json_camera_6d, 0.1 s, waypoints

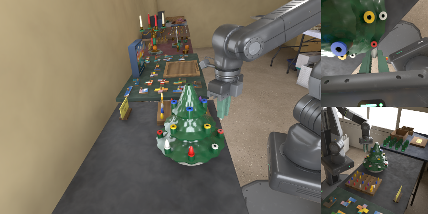R 201 19 582, 9 86 51, 77 -39 51, 13. Base. Camera 478, -9 -86 -50
{"arm": {"position": [0.201, 0.019, 0.582], "rotation": [-0.634, -0.344, 0.692, 0.768, -0.386, 0.511], "gripper": 0.013}, "base": [0.000, 0.000, 0.000]}

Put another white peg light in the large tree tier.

{"arm": {"position": [0.176, 0.068, 0.524], "rotation": [-0.618, -0.343, 0.707, 0.781, -0.371, 0.502], "gripper": 0.000}, "base": [0.000, 0.000, 0.000]}
